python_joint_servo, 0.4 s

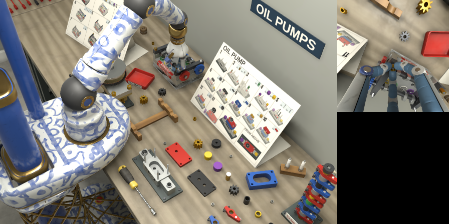R joints -7 45 14 93 -15 44 -61, 548 148 118, 0 0 -100, 1 100 0, 7, tips 0 -11 146, 11 6 146, -10 6 146. Torso joints 583. Base. Camera -187 -869 1236, 38 55 -74, 83 -56 1
arm.servo_j([-0.118, 0.786, 0.253, 1.616, -0.262, 0.770, -1.071])
arm.gripper.move(0.007)
arm.move_thumb(0.000, -0.011, 0.146)
arm.move_index(0.011, 0.006, 0.146)
arm.move_middle(-0.010, 0.006, 0.146)
torso.move(0.583)
base.move(0.000, 0.000, 0.000)

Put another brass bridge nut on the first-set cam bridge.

arm.servo_j([-0.268, 0.771, 0.043, 1.616, -0.040, 0.759, -0.326])
arm.gripper.move(0.000)
arm.move_thumb(0.000, 0.001, 0.139)
arm.move_index(-0.004, -0.002, 0.136)
arm.move_middle(0.005, -0.003, 0.136)
